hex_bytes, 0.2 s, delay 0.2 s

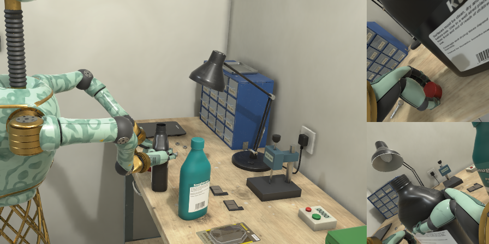R -43 597 1362, 3 18 98, 100 0 -3, 53, tips 12 5 106, 18 71 107, 3 70 106. L -79 710 1480, 0 100 1, -89 0 -45, 32, tips 13 -16 104, 18 -61 105, 3 -60 105. Camera 726, 2 34 94, 100 -6 0

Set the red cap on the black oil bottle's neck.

80080080080080080088D8008008008008008008008008008458075F58007FA75ECB5800800800800800800800800800
